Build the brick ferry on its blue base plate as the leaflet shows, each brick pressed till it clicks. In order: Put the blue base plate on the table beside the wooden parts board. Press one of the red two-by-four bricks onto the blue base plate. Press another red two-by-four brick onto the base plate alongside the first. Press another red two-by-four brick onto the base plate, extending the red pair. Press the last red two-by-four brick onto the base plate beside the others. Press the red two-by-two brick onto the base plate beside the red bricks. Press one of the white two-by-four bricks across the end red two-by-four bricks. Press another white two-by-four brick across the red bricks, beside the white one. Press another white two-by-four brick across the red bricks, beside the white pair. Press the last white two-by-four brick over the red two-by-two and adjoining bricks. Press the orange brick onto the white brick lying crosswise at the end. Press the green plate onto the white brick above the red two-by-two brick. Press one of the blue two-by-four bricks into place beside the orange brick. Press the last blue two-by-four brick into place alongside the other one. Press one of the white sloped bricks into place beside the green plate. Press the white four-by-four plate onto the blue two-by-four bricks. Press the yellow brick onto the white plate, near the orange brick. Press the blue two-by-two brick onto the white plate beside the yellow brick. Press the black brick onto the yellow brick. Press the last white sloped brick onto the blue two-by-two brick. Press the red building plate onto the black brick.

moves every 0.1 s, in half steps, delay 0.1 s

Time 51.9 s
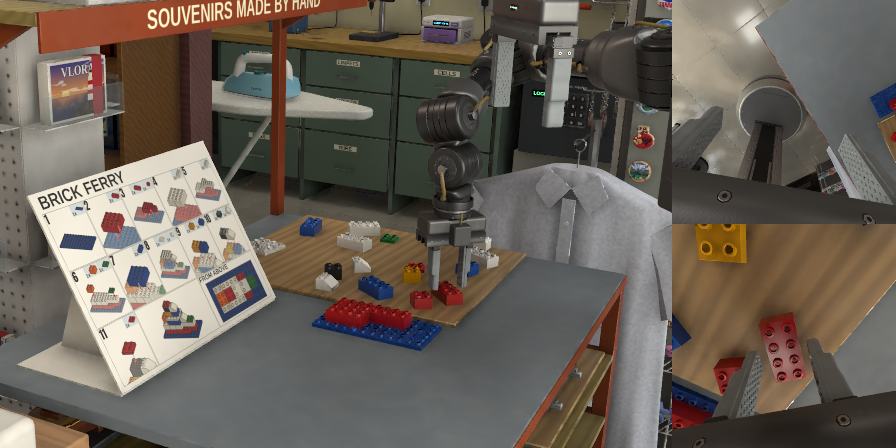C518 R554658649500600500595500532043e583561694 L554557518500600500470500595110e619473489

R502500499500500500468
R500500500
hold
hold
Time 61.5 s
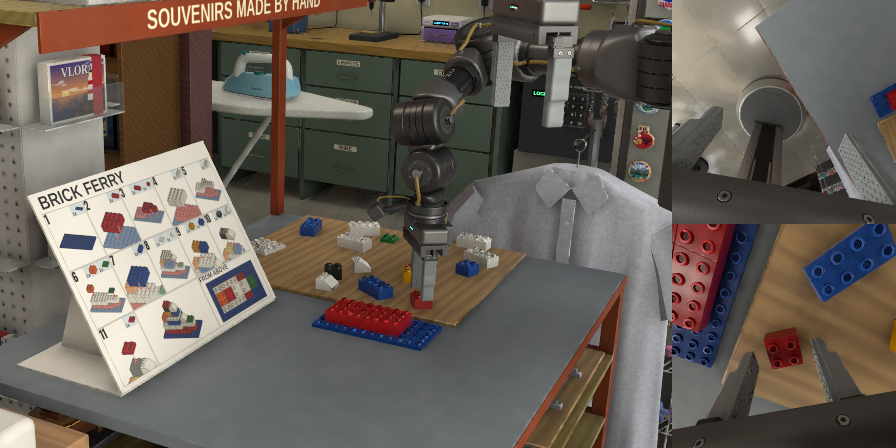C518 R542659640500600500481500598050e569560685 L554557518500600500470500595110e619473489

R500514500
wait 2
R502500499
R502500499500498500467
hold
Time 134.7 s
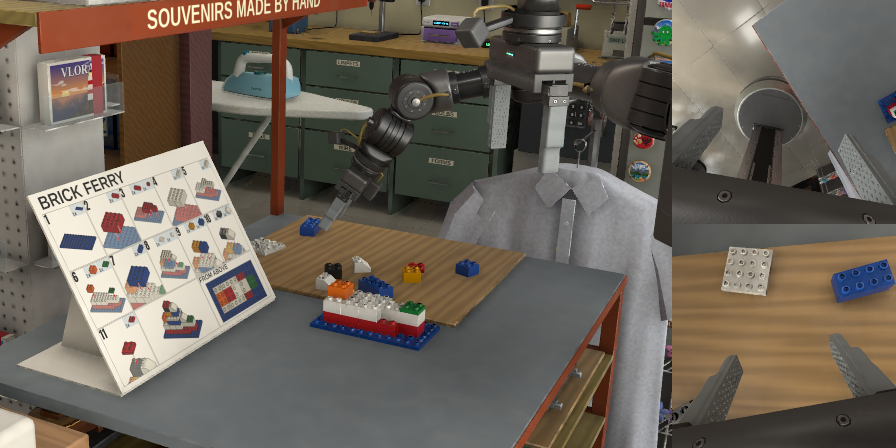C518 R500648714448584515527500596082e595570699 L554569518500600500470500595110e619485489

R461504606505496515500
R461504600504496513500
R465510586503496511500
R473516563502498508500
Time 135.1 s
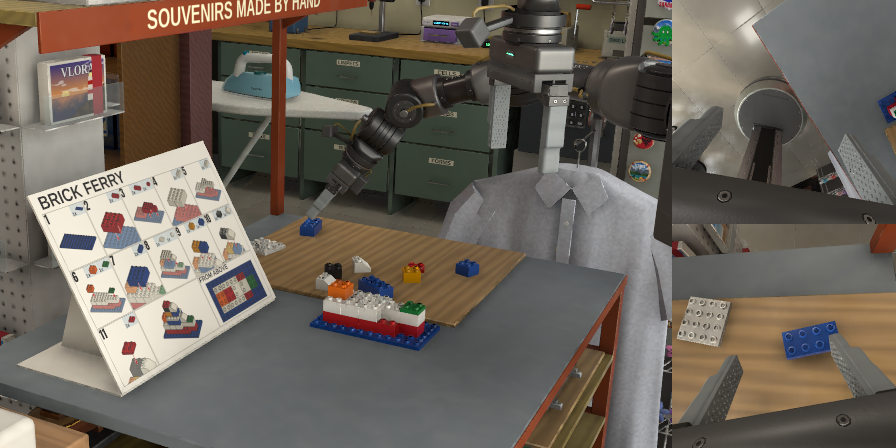C518 R493650735441579515524500597082e586571696 L554569518500600500470500595110e619485489

R485514532
hold
hold
hold
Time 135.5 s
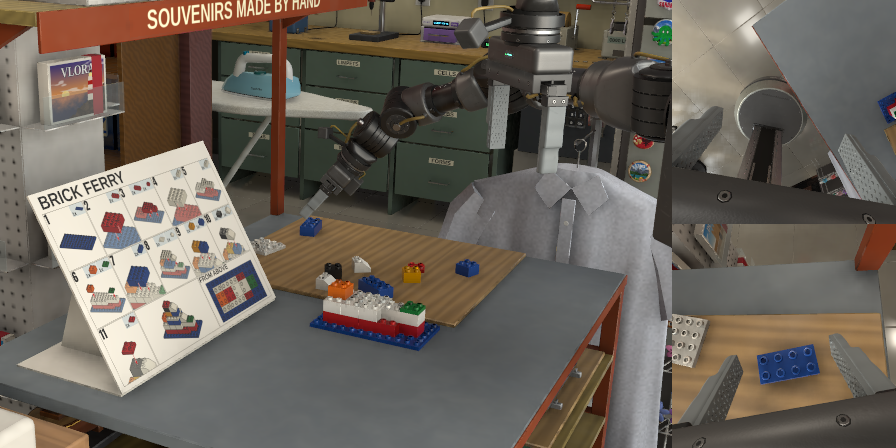C518 R491652739439578515524500597082e582573693 L554569518500600500470500595110e619485489

hold
R499514498
R499530498
R500536500
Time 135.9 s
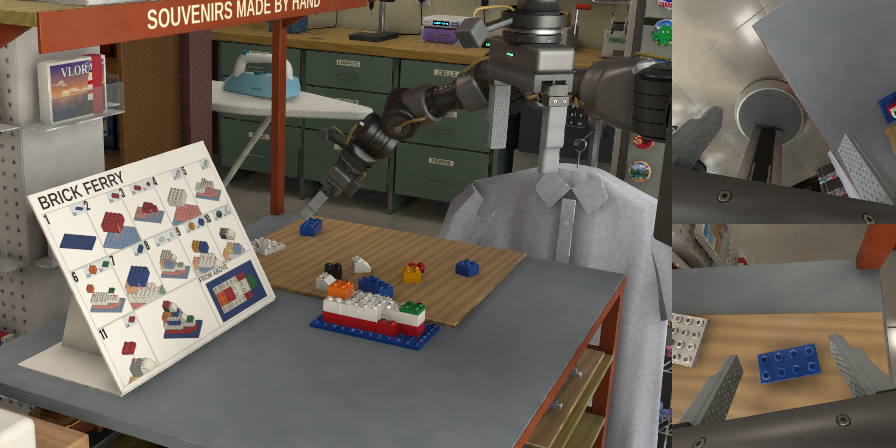C518 R491654739439578515524500597082e581574693 L554569517500600500470500595110e619485489

R500534500
R500524500
R499516498
R502506499
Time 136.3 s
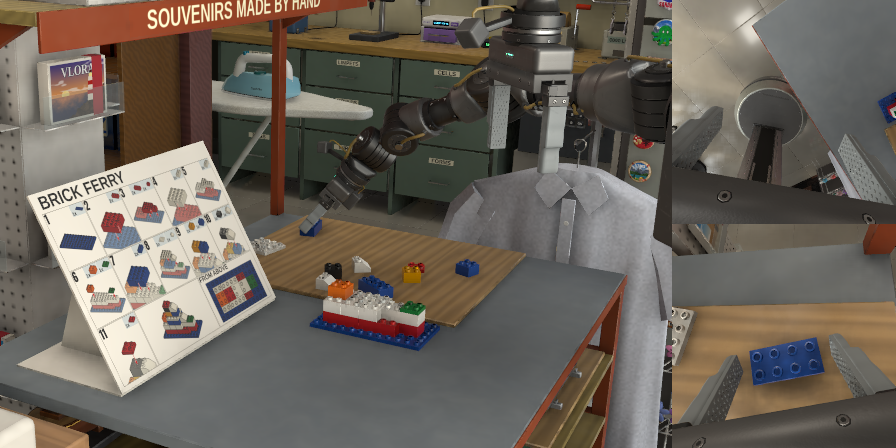C518 R491660739439578515524500597082e578577691 L554569518500600500470500595110e619485489

hold
hold
R500498500500500500467
hold
hold
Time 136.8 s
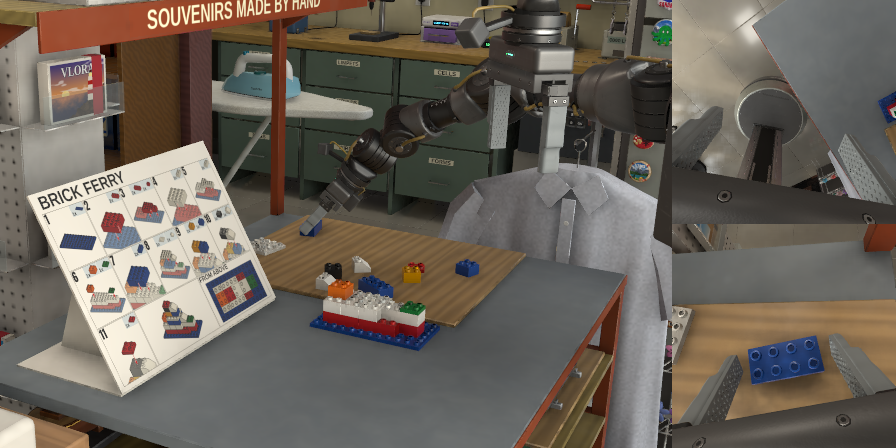C518 R491660739439578515524500597078e578577691 L554569518500600500470500595110e619485489

hold
hold
hold
R499496498
R500476494
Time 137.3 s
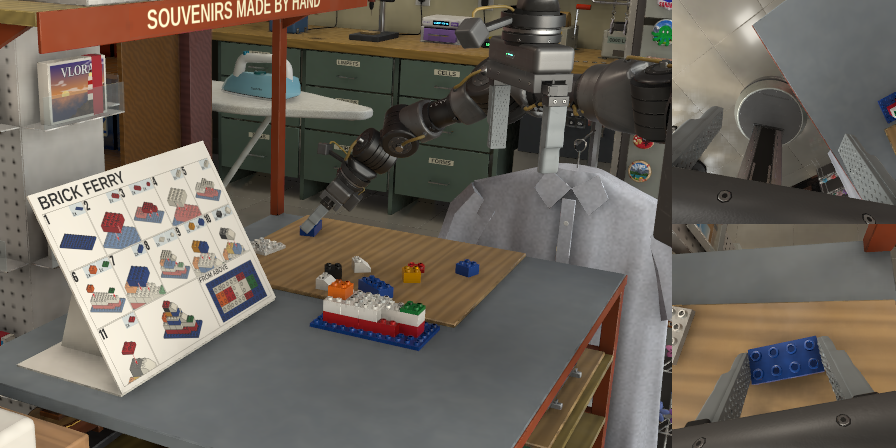C518 R491660739439578515524500597062e578577691 L554569518500600500470500595110e619485489

R504454484
R511450455498502501500
R515460420
R520472400500502500500
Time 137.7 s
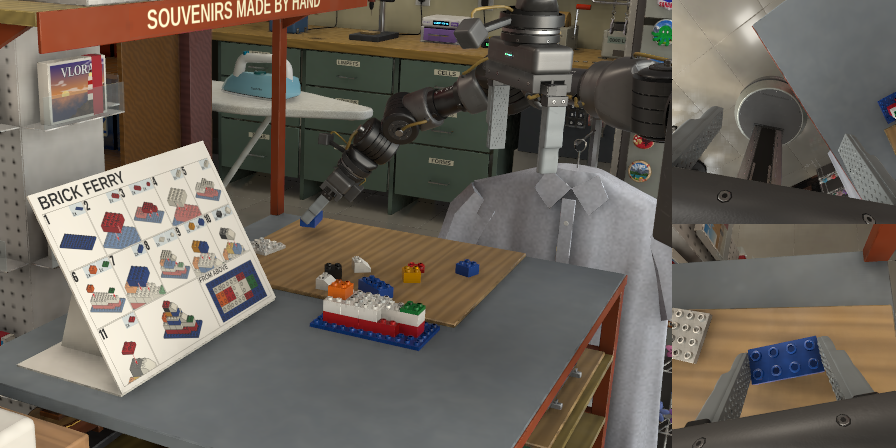C518 R492652733439578516525500597062e588571697 L554569518500600500470500595110e619485489

R520482394500504500500
R519490392500504500500
R519492392500506500500
R521492391500506500500
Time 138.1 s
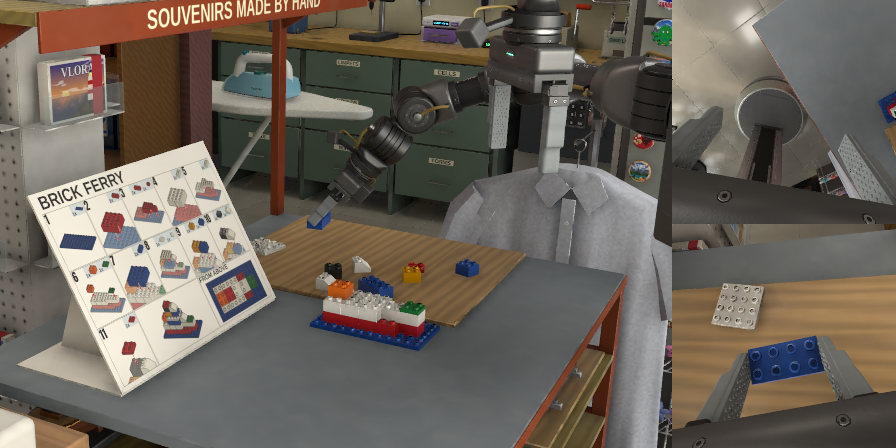C518 R496649712439578518528500596062e597570700 L554569518500600500470500595110e619485489

R521492391499506498500
R521492391498506499500
R519492390498506501500
R519494392500506500500
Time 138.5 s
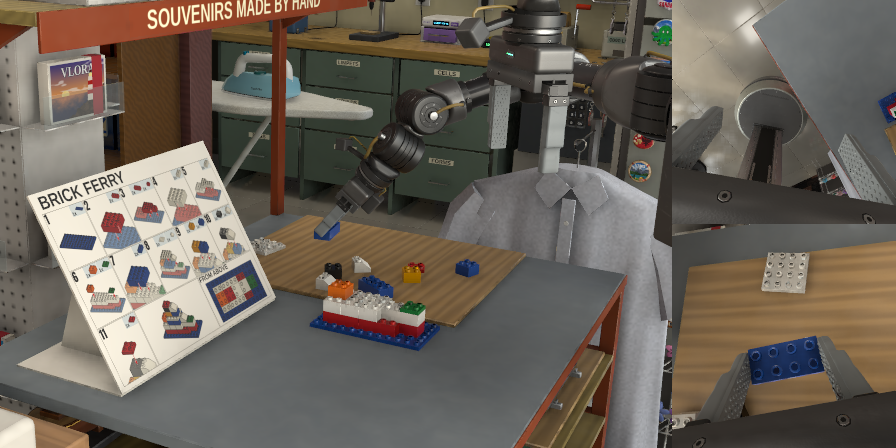C518 R501647687440577520533500595062e595570699 L554569518500600500470500595110e619485489

R520492394499508498500
R520492394499508498500
R519492392500506500500
R519492392500506500500e410486452
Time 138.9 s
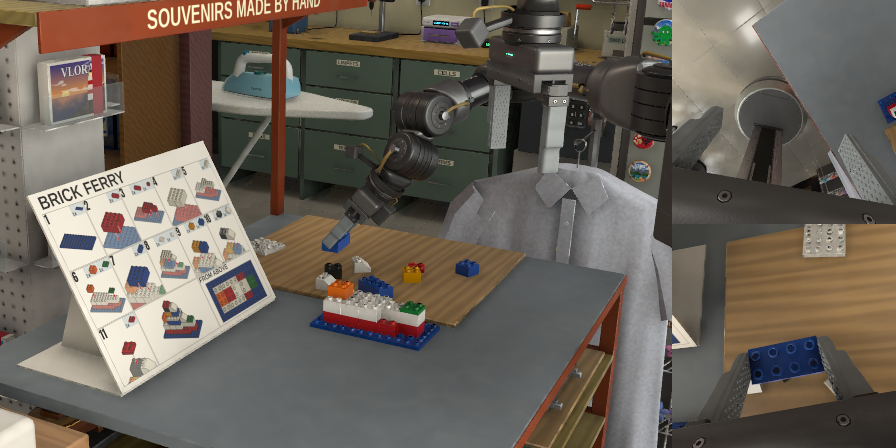C518 R505645668441578523537500593062e584569694 L554569518500600500470500595110e619485489

R519492392499506498500e397480435
R519490392499508498500e385474416
R519494392e374464396
R519494390501506498500e375444369
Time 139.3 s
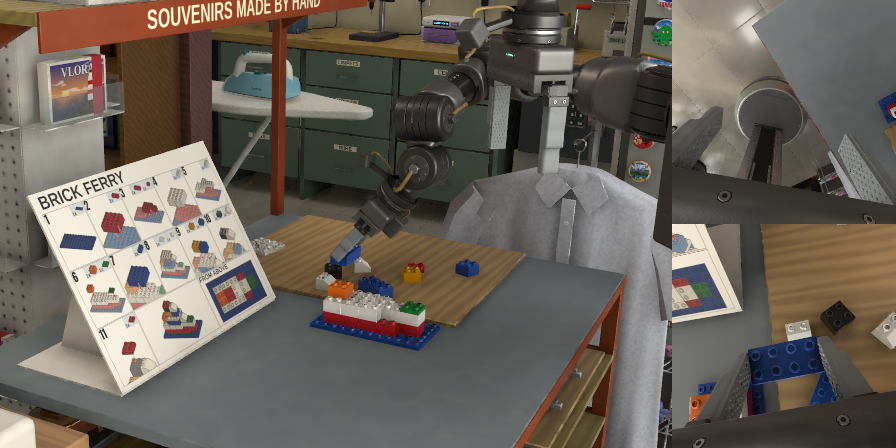C518 R509643645442578525541501591062e562564679 L554569518500600500470500595110e619485489

R519496392502506499500e380430346
R517500411e409432352
R513506433e439448374
R510506464499502498500
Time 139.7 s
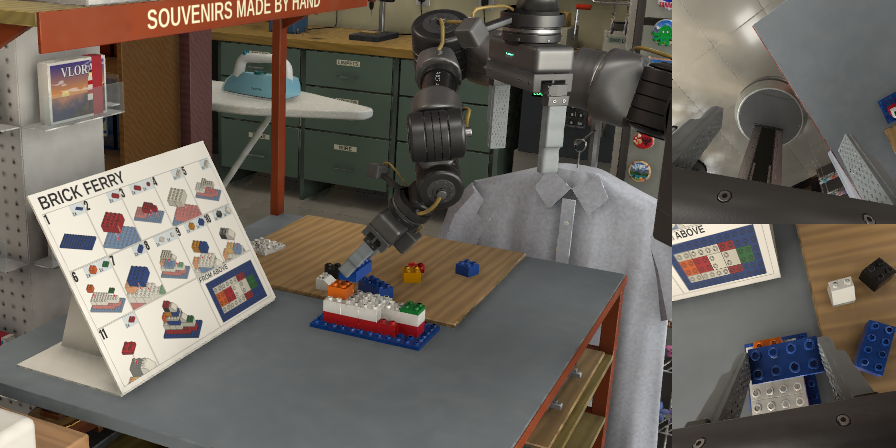C518 R513643626443577527543500590062e543552651 L554569517500600500470500595110e619486489

hold
hold
hold
hold
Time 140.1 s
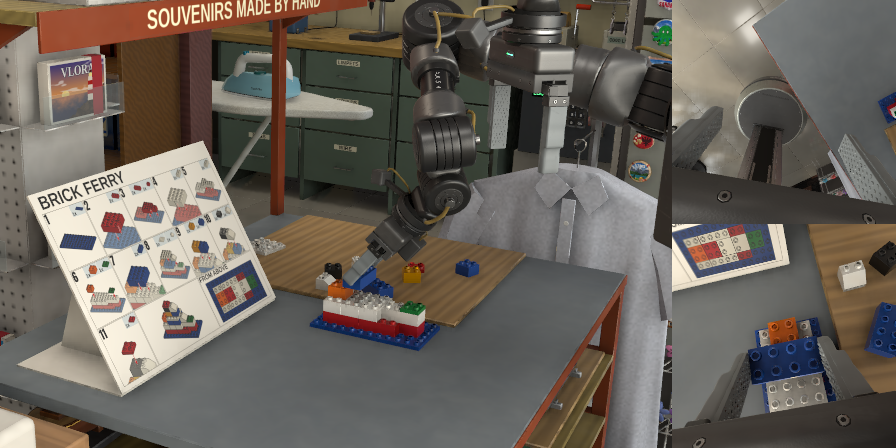C518 R513644623443578527543500590062e541551648 L554569518500600500470500595110e619485489

R499510498499500498500
R500518500
R499522502499500498500
R499520502499500498500
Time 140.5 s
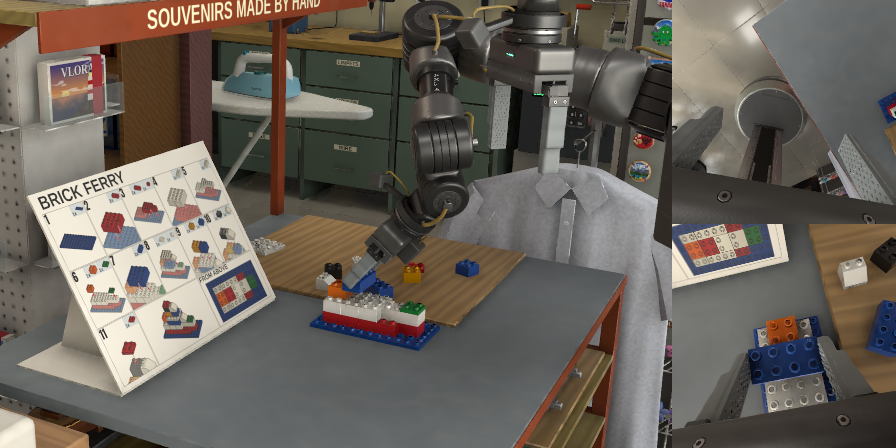C518 R513646623444578527544500590062e541553649 L554569517500600500470500595110e619485489

R499516502
R500514500
R499514498
R499518498
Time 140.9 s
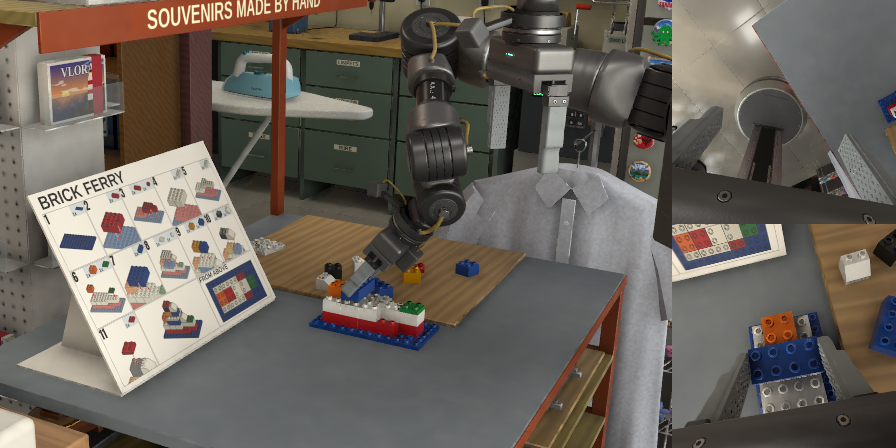C518 R513650623445579527544500590062e541555649 L554569517500600500470500595110e619485489

R498522501
R497528503
R497526503
R497524503
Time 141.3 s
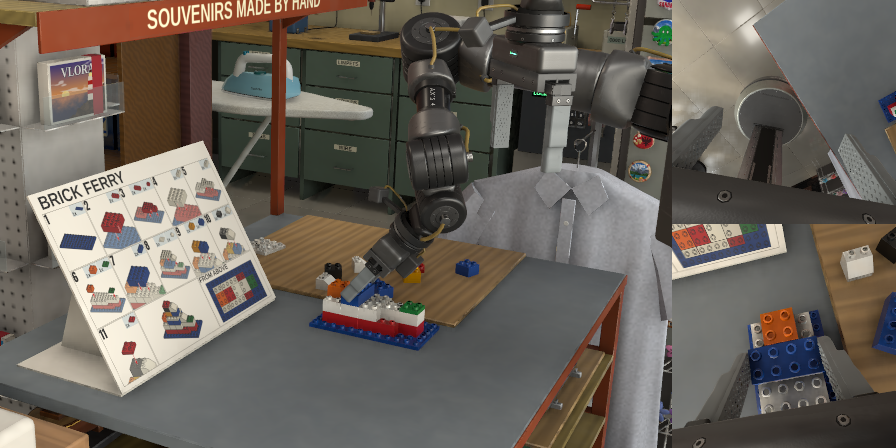C518 R513651623444578527544500590062e541557648 L555569517500600500470500595110e619485489

hold
hold
hold
R499512502
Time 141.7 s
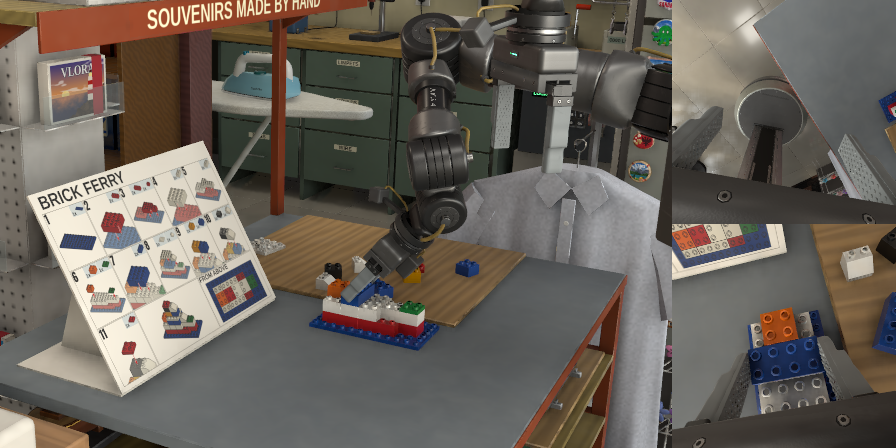C518 R513651623444578528544500590062e540557648 L555569517500600500470500595110e619485489

R500502500499500496513
R500500500
R500498500
hold
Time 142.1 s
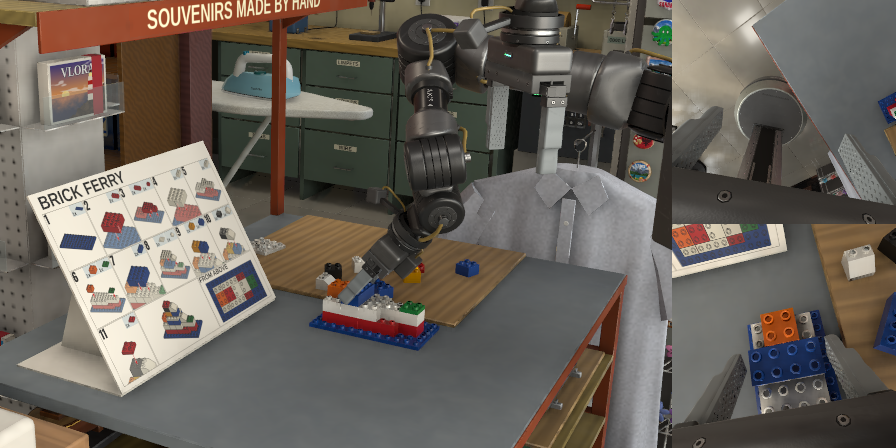C518 R512651623445579527544499590075e541557648 L554569518500600500470500595110e619485489

R504492499
R502476499
R499456504499498498508e513462517
R502452514497492497500
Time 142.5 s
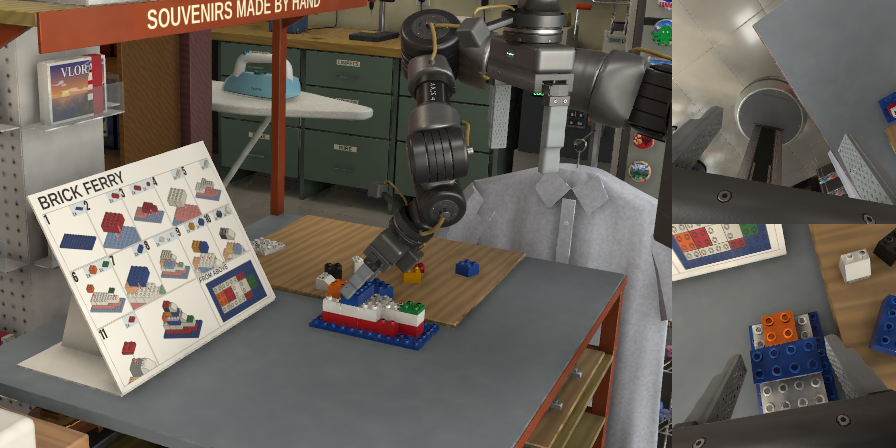C518 R513646623445579527543499590075e542553650 L554569517500600500470500595110e619485489

R508460527496486493500
R512478534494480487500
R511492536494474481500
R508502533494470481500
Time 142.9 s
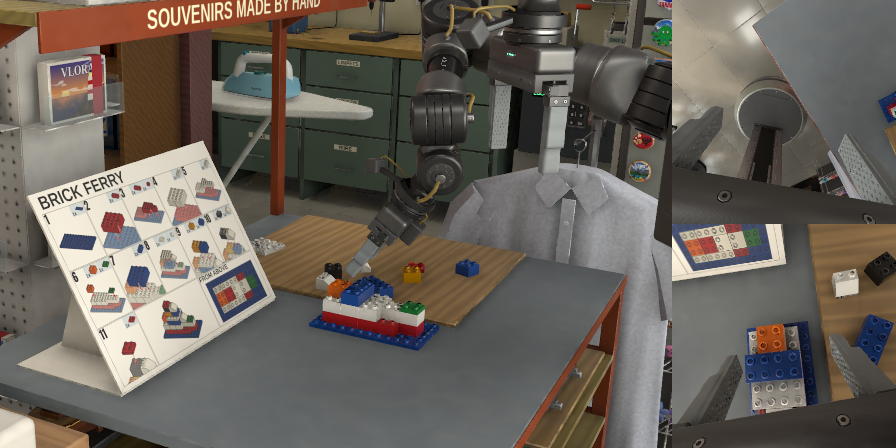C518 R515641629449584517531500595083e555551670 L555569518500600500470500595110e619485489

R509506529494468481500
R510508526496468480500e567540570
R510506526498468480500e556532552
R512508526498468480500
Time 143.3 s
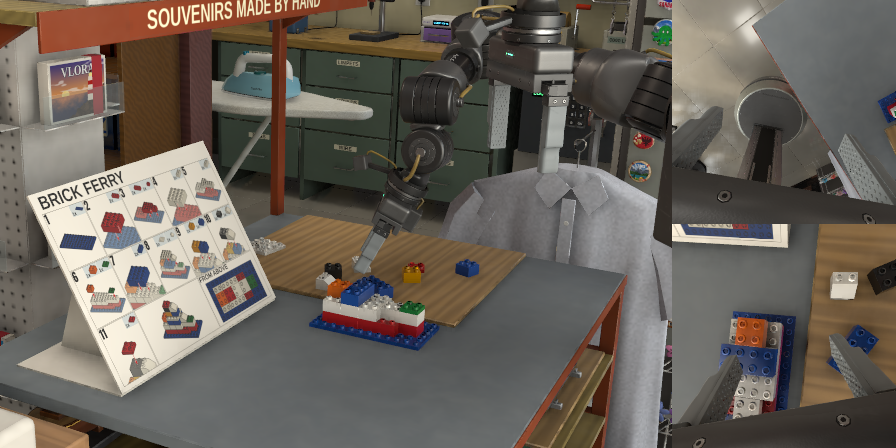C518 R517642635459591504509500600083e568558684 L554569517500600500470500595110e619485489

R509508524499468482500
R512508526501468481500
R510508526502468480500
R511508528504468480500
